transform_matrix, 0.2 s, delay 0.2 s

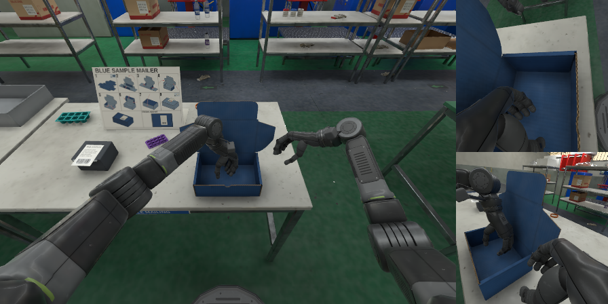R 536 -197 937, -24 51 -83, 81 58 12, 36, tips 15 21 124, 21 72 125, 4 72 125, -13 73 122, -28 75 109. L 525 12 848, -36 21 -91, -53 76 38, 45, tips 15 -17 124, 21 -77 125, 4 -77 125, -12 -77 121, -28 -80 109. Base. Head 0 46. Camera 78 -3 1446, 69 0 -73, 0 -100 0
right matrix: -0.538 0.809 -0.236 0.536 0.642 0.575 0.507 -0.197 0.546 0.121 -0.829 0.937; gripper: 0.036; thumb: 0.015 0.021 0.124; index: 0.021 0.072 0.125; middle: 0.004 0.072 0.125; ring: -0.013 0.073 0.122; little: -0.028 0.075 0.109
left matrix: -0.767 -0.531 -0.359 0.525 -0.620 0.757 0.206 0.012 0.162 0.381 -0.910 0.848; gripper: 0.045; thumb: 0.015 -0.017 0.124; index: 0.021 -0.077 0.125; middle: 0.004 -0.077 0.125; ring: -0.012 -0.077 0.121; little: -0.028 -0.080 0.109
base: 0.000 0.000 0.000
head: -0.001 0.803

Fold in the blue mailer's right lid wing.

right matrix: -0.265 0.941 -0.209 0.550 0.693 0.337 0.637 -0.223 0.670 0.024 -0.742 0.944; gripper: 0.038; index: 0.021 0.073 0.125; middle: 0.004 0.074 0.125; ring: -0.013 0.074 0.122
left matrix: -0.769 -0.531 -0.357 0.525 -0.619 0.758 0.205 0.012 0.161 0.378 -0.911 0.847; gripper: 0.046; little: -0.028 -0.079 0.109
